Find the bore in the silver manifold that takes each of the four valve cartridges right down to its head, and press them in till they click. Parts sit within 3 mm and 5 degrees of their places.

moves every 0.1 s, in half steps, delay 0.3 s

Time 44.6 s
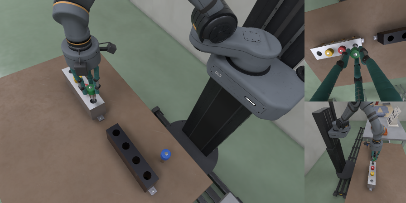C554 R462641358500600500594500465032e503525367

R503518501
R500528500
R500536500
R500530500
R500520500
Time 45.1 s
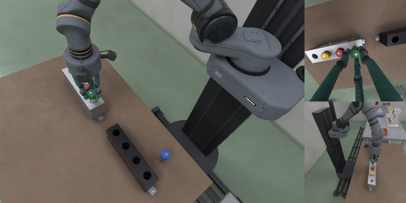C554 R462648358500600500594500465032e499529366

R501518502
R500518500
R500514500
hold
hold
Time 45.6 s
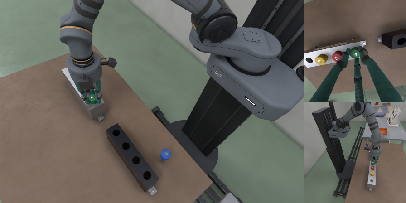C554 R462655358500600500594500465033e495533366

R500506500
R500500500
R500498500
R500496500
hold
hold
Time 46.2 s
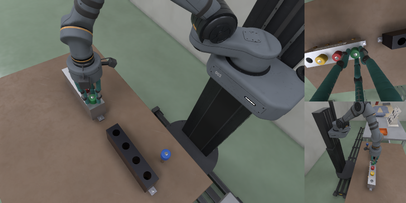C554 R462655358500600500594500465032e496533366

R500496500500500500515
R500496500500500500509
hold
hold
hold
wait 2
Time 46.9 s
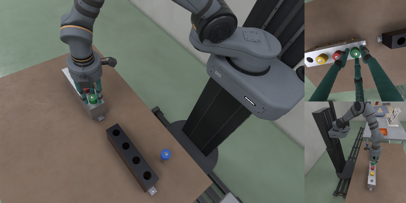C554 R462654358500600500594500465042e496533366

hold
R502472499500500500510
R505444497
R525434483
R547442465
R567466450
R578488442
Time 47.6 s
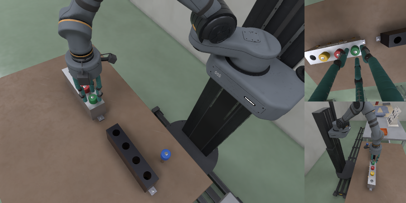C554 R462648358499600500594501465046e499529366

R582498440e540478464
R582500440
R583500442
R584500439
R584502439
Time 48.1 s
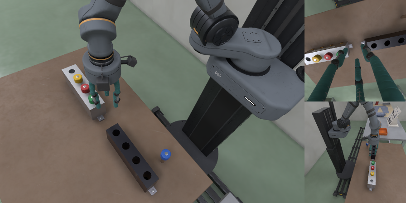C554 R480640345499600500594501465052e512518358

R582502440
R580500441
R582500440e543494458
R582500440e547500465
R583502442e547504469
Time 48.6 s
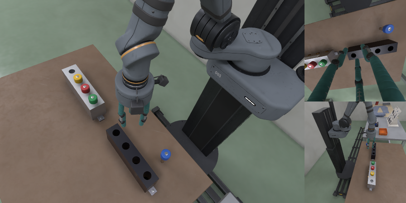C554 R503640329499600500594501465052e523513345

R578510442e541512466
R572522448e534520460
R548532466e518528469
R521534485e503528483
R506520495
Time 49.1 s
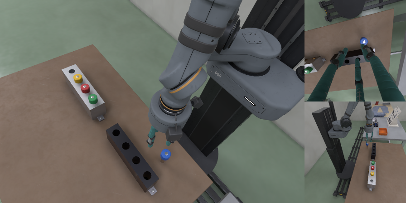C554 R526641313499600500594501465052e537513334

R500506500
hold
R500500500500500500500
hold
hold
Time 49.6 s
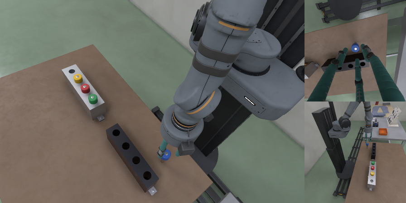C554 R533647308500600500594500465052e539518328

hold
R500530500
R500556500
R499556498
R499538498
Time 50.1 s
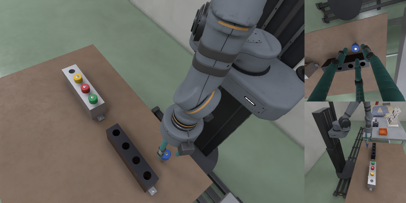C554 R533648308500600500594500465052e539518328

R500522500e497522499
R501512502500500500473e501514506
hold
R499502498
hold
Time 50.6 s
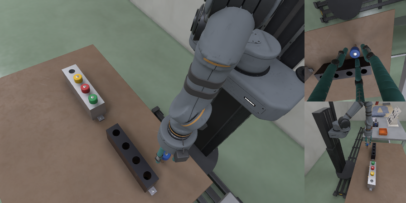C554 R533660308500600500594500465052e536528321

hold
hold
hold
hold
R500474500
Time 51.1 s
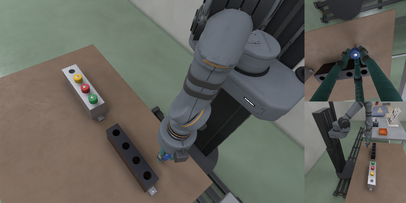C554 R533660308500600500594500465033e536529321

R500444500
R501418502
R501402502
R494396505
R481404516
